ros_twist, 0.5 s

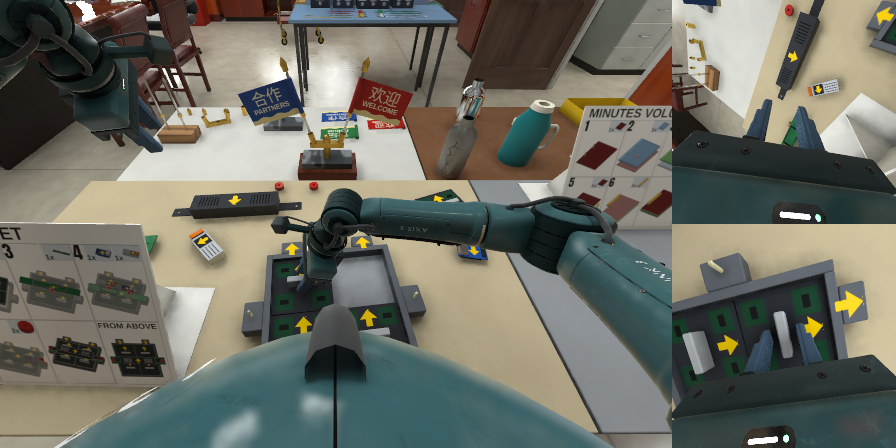R 391 70 43, -4 39 -92, 99 11 0, 34. L 508 303 310, 46 8 -89, -86 -20 -47, 34. Base. Head 0 49. Camera 108 0 539, 66 0 -75, 0 -100 0

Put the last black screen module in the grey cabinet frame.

right_twist: {linear: {x: 0.091, y: -0.183, z: 0.098}, angular: {x: -0.09, y: 0.02, z: -0.51}}
right_gripper: {position: 0.080}
left_twist: {linear: {x: 0.000, y: 0.000, z: 0.000}, angular: {x: 0.00, y: 0.00, z: 0.00}}
left_gripper: {position: 0.034}
cmd_vel: {linear: {x: 0.000, y: 0.000}, angular: {z: 0.000}}
head: {pan: 0.00, tilt: 0.00}
